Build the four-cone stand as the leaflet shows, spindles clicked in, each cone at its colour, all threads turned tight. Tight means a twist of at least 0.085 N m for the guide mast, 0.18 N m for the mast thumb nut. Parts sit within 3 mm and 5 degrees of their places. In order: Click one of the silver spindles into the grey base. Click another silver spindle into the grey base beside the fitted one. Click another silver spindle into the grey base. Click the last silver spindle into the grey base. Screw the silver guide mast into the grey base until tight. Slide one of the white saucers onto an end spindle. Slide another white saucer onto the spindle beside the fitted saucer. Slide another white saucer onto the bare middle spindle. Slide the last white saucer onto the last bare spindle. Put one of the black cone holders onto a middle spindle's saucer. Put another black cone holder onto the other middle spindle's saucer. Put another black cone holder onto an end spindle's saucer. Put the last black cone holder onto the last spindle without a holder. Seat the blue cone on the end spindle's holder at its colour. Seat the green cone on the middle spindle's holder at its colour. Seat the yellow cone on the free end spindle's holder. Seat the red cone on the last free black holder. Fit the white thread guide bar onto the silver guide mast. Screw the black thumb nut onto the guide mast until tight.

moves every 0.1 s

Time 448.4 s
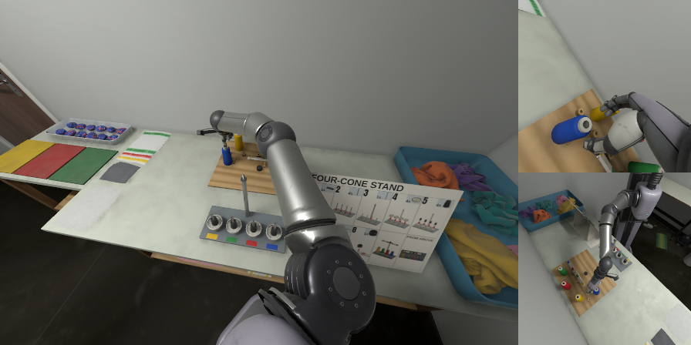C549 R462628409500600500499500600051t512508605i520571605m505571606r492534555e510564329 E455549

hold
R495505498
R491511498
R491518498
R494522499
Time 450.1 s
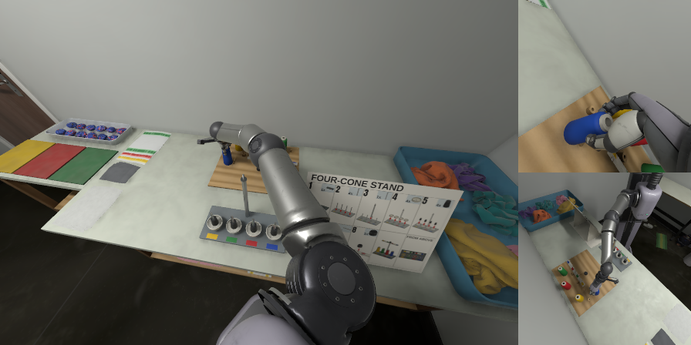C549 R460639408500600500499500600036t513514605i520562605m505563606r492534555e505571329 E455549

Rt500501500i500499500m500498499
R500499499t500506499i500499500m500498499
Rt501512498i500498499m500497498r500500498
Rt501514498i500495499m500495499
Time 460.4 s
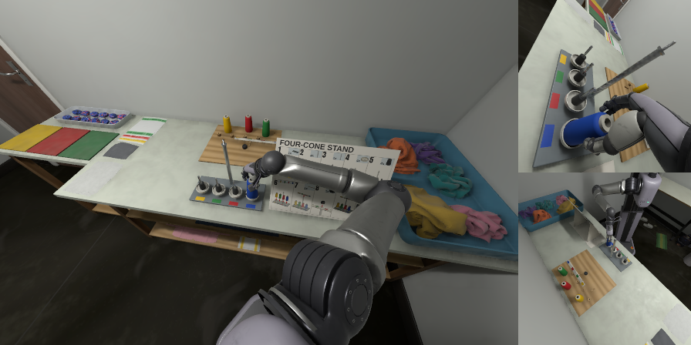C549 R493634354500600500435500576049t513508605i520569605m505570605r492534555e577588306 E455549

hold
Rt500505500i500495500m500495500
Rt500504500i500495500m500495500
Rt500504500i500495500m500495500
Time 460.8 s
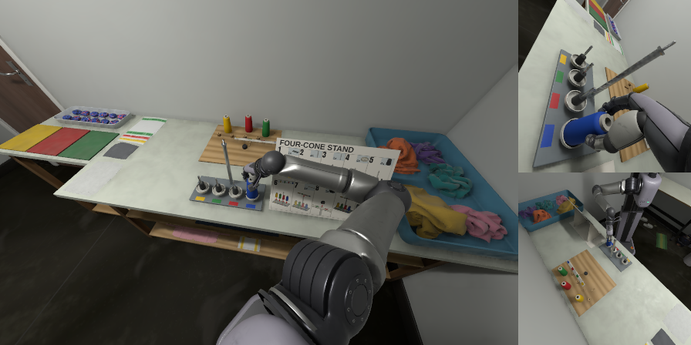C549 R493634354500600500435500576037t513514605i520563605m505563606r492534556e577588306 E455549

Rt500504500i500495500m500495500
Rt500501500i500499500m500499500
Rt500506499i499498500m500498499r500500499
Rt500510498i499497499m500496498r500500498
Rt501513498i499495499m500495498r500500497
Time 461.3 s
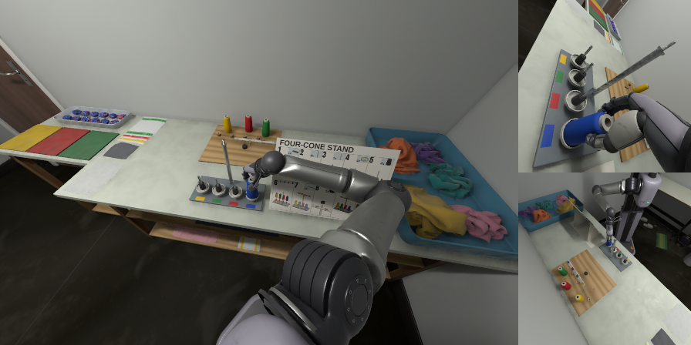C549 R493634354500600500435500576034t513515604i520561605m505562605r492534554e577588306 E455549

Rt501511498m500494498
R499498499t501512498i500493499m500493498r500500498
R499498500r500500498
R500498501r500500498
R500499502
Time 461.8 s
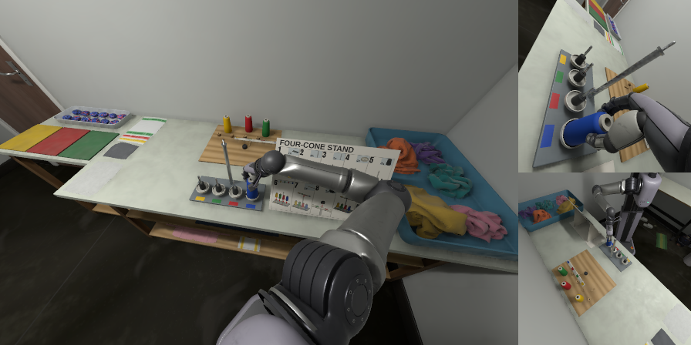C549 R493633355500600500435500576033t513515604i521561605m506561605r492534551e577588306 E455549

R500500501i499494499r500500498
hold
hold
R499500499t500506499i499497499m500497499
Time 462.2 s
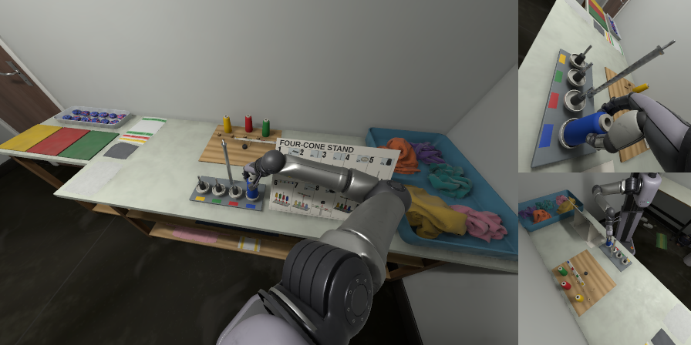C549 R493634355500600500435500576033t513515604i520561605m506561605r492534549e577588306 E455549

Rt500499500i501500500m500499500r500500501
Rt500499500i500502500m500502500
Rt500498500i500503500m500503500
Rt500497500i500504500m500504500
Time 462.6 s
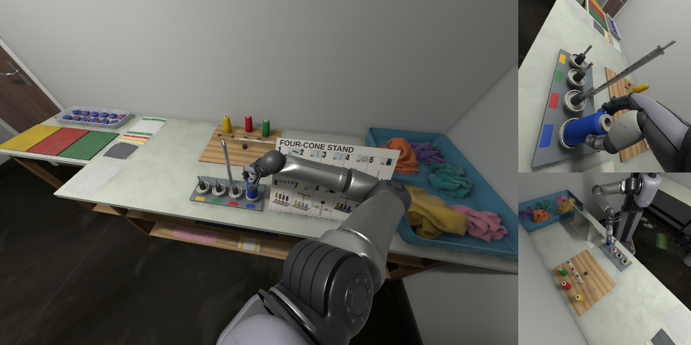C549 R493634355500600500435500576037t513513604i521563605m506563605r492534550e576588306 E455549

Rt500494500i500508500m500507500r500500501
Rt500496500r500500503
Rr500500504
Ri499501500
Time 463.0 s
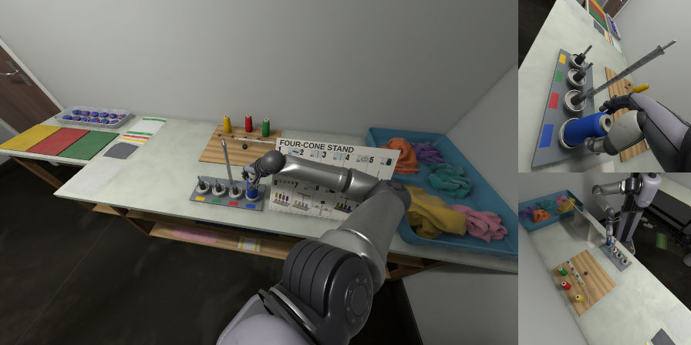C549 R493634355500600500435500576049t513508604i521570605m506570605r492534553e576588306 E455549

Rr500500502
hold
Rr500500501
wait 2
R499487499
R500474501500501500500t500499500i500501500m500501500
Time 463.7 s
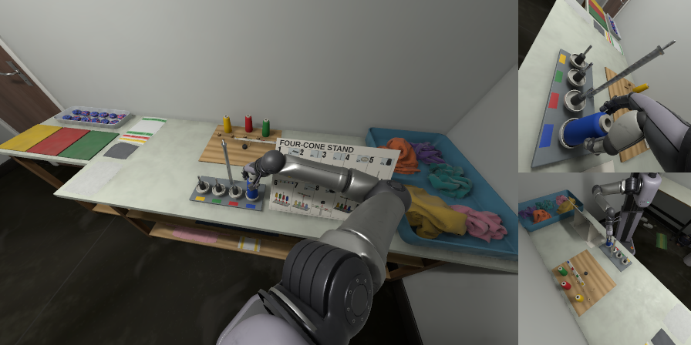C549 R493633355500600500435500576049t513508604i520570605m506570605r492534555e576588306 E455549

R500459508500507500500
R501452517500513500500
R501453532500517500500
R502459545500518500500
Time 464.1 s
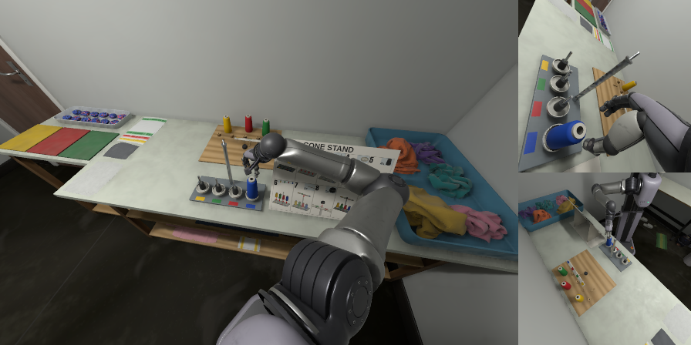C549 R493618360500600500445500583051t513507604i520571605m506571605r492534555e574584310 E455549

R503466555500518500500
R504472560500517500500
R506477562501517500500
R510481562501517500500
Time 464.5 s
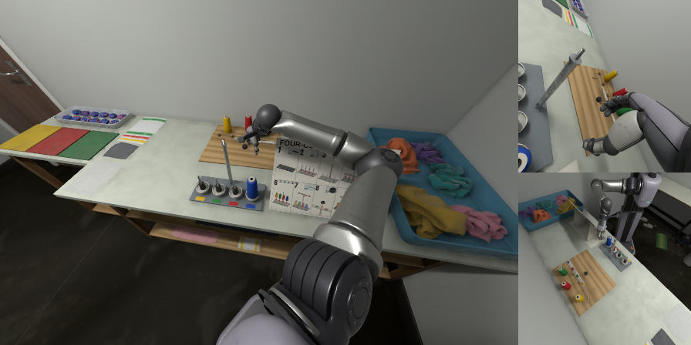C549 R495608380500600499464501593051t513507604i520571605m506571605r492534555e566570317 E455549

R518486561501517500500
R525491559501517500500
R535496554501517500500
R543501549501518499500
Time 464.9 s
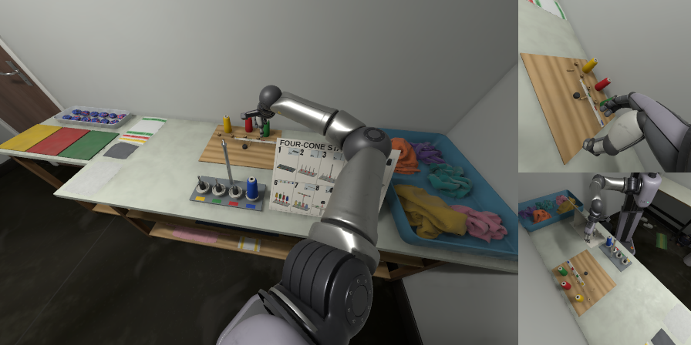C549 R503604401499600499483501599051t513507604i520571605m506571605r492534555e557562322 E455549

R550507542501517499500
R554512536501517499500
R557516530501517500500
R557519527501517500500
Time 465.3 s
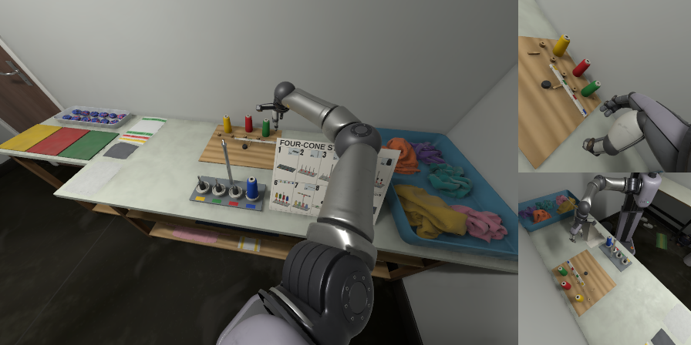C549 R521608415500600500504500600051t513507604i520571605m506571605r492534555e553561324 E455549

R555524524500518500500
R549529521500519499500
R536530516500518499500
R522527509501515499500
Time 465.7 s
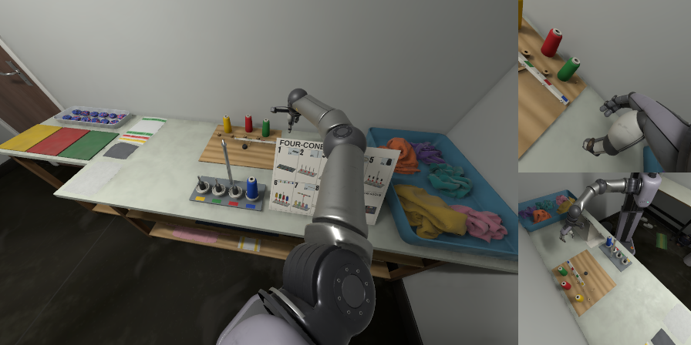C549 R538617423500600499526501597051t513507604i520571605m506571605r492534555e547565327 E455549

R510518504
R504508500501505500500
hold
hold
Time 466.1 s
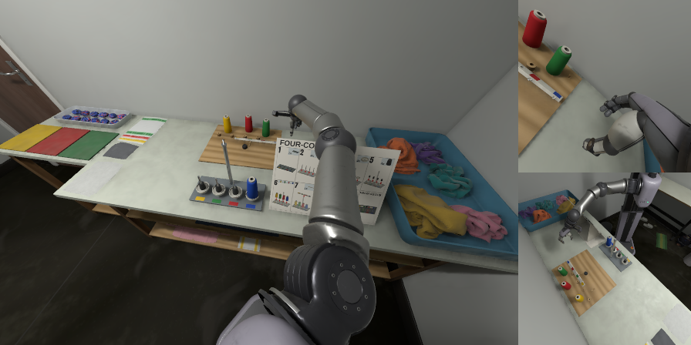C549 R541622424500600500534500594051t513507604i520571605m506571605r492534555e545567328 E455549

hold
hold
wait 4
B504499500
B513498500
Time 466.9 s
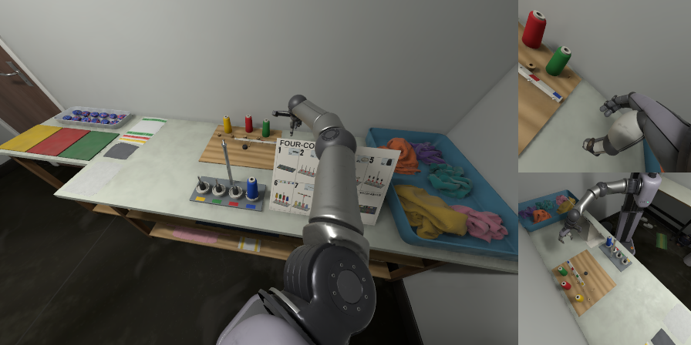C549 R540622425499600500534500594051t513507604i520571605m506571605r492534555e545567328 E455549

B527495500
R497501501 B540493500
B550491500
B556490499
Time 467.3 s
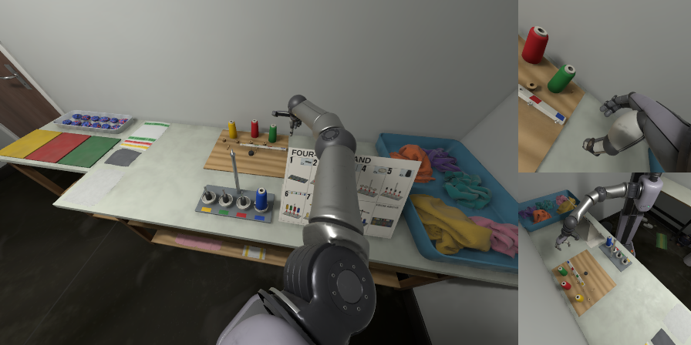C549 R540622424500600500534500594051t513507604i520571605m506571605r492534555e546567326 E455549

B559489499
B558490500
B554491500
B546492500
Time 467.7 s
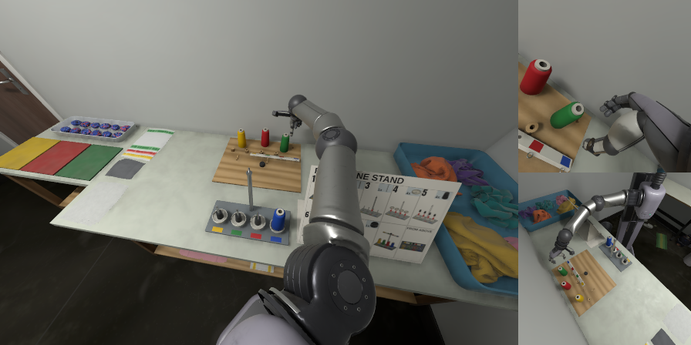C549 R541622424500600500534500594051t513507604i520571605m506571605r492534555e547567325 E455549

B534493500
B521496500
hold
hold
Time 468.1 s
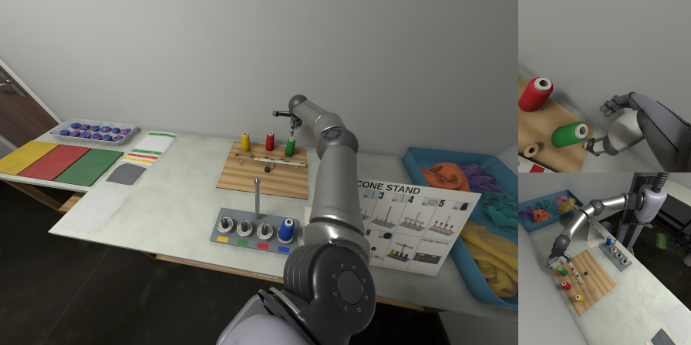C549 R541622424500600500534500594051t513507604i520571605m506571605r492534555e546567327 E455549

hold
hold
hold
hold
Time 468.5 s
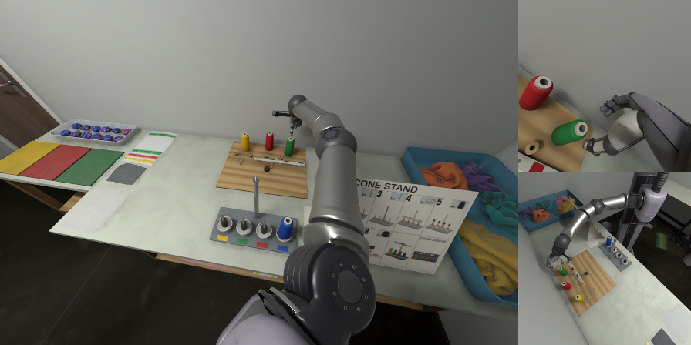C549 R541622424500600500534500594051t513507604i520571605m506571605r492534555e545567328 E455549

hold
hold
R499505498
R498512499
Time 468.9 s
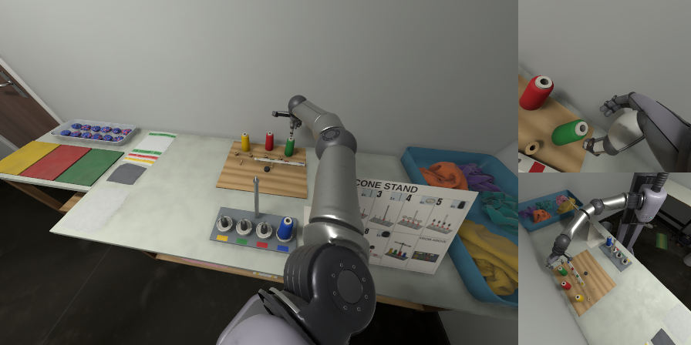C549 R540623424500600500534500594051t513507604i520571605m506571605r492534555e545567328 E455549

R497516500
R497515500
R498510499
hold
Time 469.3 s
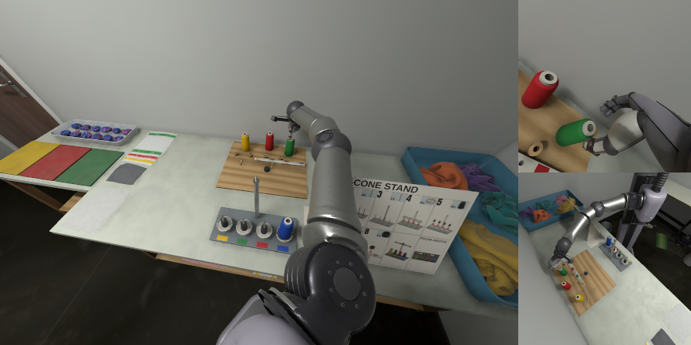C549 R540628424500600500534500594051t513507604i520571605m506571605r492534555e543570329 E455549

hold
hold
hold
R500506499
R501513499500499499500
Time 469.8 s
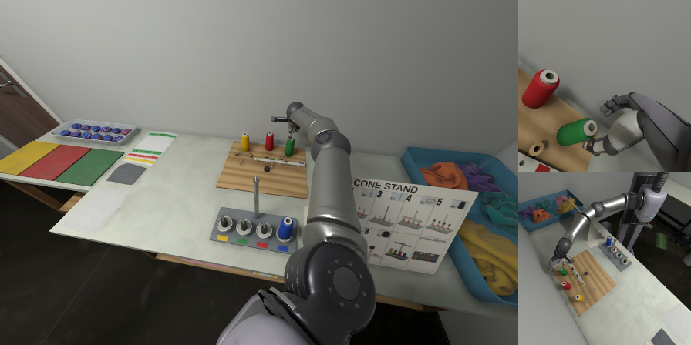C549 R540630425500600500534500594051t513507604i520571605m506571605r492534555e543570329 E455549

R501520500
R501522500
R500521500
R500517499
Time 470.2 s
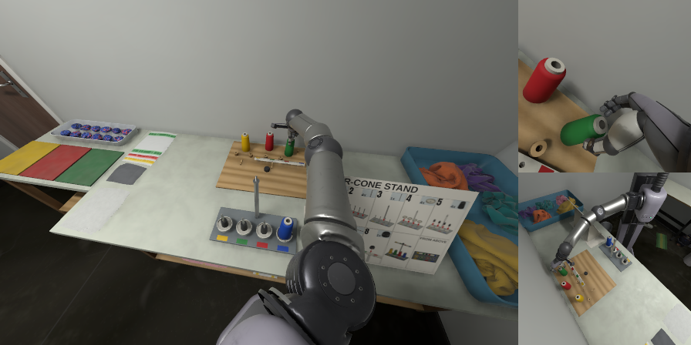C549 R540637425501600500533500594051t513507604i520571605m506571605r492534555e540574330 E455549

R500510498
R500504498
hold
Rt500504500i500496500m500496500
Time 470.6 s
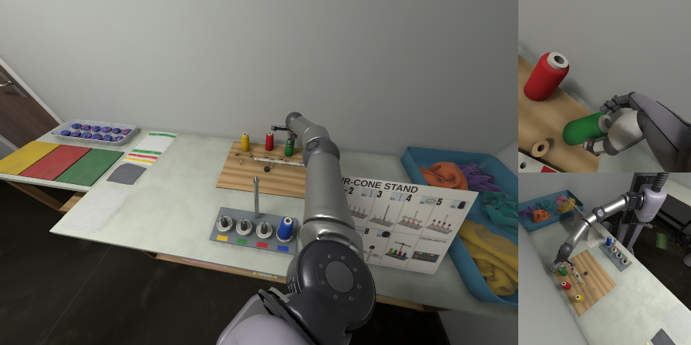C549 R540639425501600500533500594051t513507604i520571605m506571605r492534555e539576330 E455549

Rt500505500i500495500m500495500
Rt500505500m500495500
Rt500505500i500495500m500495500
Rt500504500i500495500m500495500
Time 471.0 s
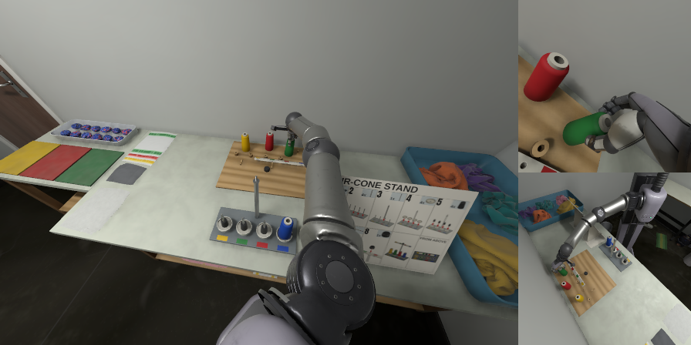C549 R540639425501600500533500594039t513513605i520564605m506564605r492534555e539576330 E455549

Rt500504500i500495500m500495500
Rt500501500i500495500m500498500
Ri500499500
Rt500507499i500498499m499498499r500500499
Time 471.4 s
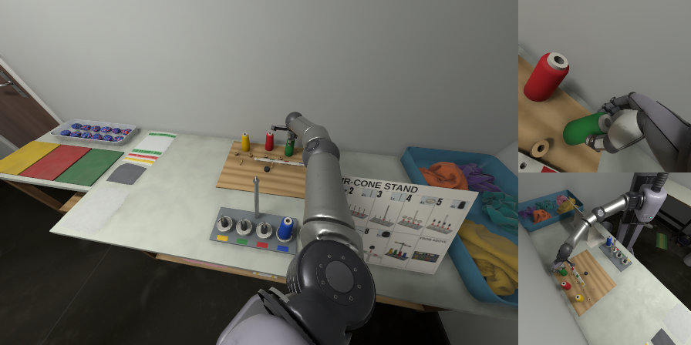C549 R540639425500600500533500594036t513513605i520562606m506562605r492534555e539576330 E455549

Rt501512498i500496499m499496499r500500497
Rt501509499i500497499m500497499
Ri499496499m500495499
Rt500508499r500500498
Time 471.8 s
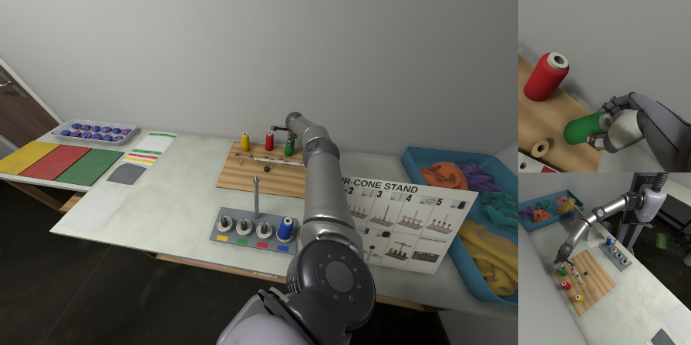C549 R540639425500600500533500594034t513515604i520561605m505562605r492534552e539576330 E455549

Rr500500498
Rm500496499r500500498
hold
Rr500501498
R499494497
R497484495
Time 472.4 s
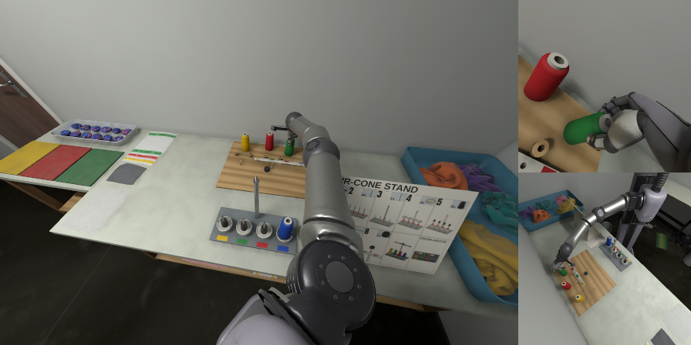C549 R540639425501600500533500594034t513515604i520561605m505562605r492534549e539576330 E455549

R492473488500499500500r500501499
R483464477
R474460466
R467458459t500510499i500495500m500495499r499501499
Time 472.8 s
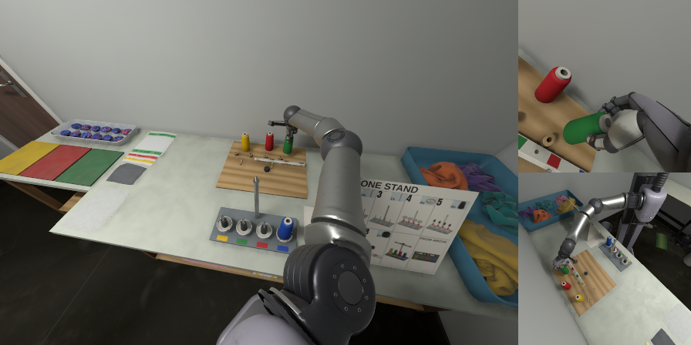C549 R536629419501600500532500595034t513515604i520561605m505562605r492535548e550566326 E455549

R463459456500502500500t500511498i500494499
R461461454500504500500t500512498m500494498
R461463453500506500500
R460464453500506500500
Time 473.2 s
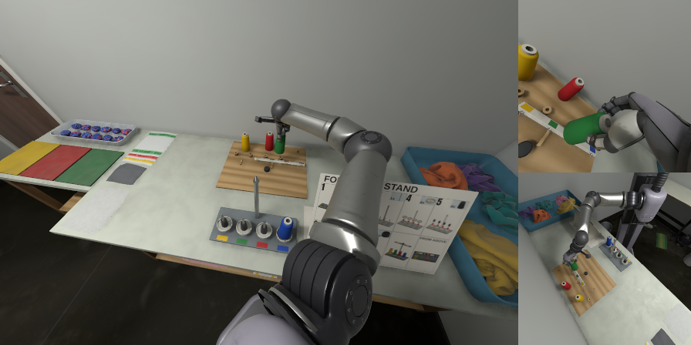C549 R523616404500600500536499593034t512515605i520561605m505561605r491536547e560564321 E455549

R460466453500507500500t501512498
R459468452499508500500
R459469451499508500500
R459470450499508500500
